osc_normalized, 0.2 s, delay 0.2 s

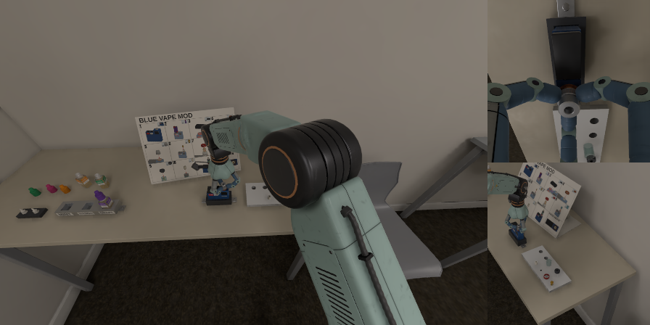R 510 267 937, 0 -1 -100, 84 -54 0, 19, tips 0 -17 132, 16 8 132, -15 9 132. Camera 57 207 1498, 73 -3 -69, -4 -100 0

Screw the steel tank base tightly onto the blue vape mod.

[0.001, 0.002, 0.004, 0.000, -0.013, -0.366, 0.93, 0.000, 0.000, 0.000, 0.000, 0.000, 0.000, 0.000, 0.000, 0.000]
